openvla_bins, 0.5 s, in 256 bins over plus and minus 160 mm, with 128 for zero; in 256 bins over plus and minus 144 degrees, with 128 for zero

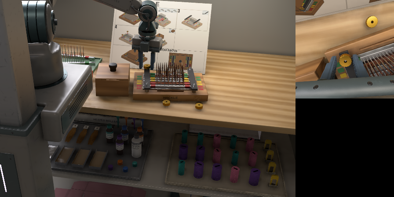R -5 -132 1547, -2 87 49, 96 15 -22, 36. Base. Camera 716, 2 -87 -49

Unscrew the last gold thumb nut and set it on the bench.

128 128 128 127 163 148 82 128 128 128
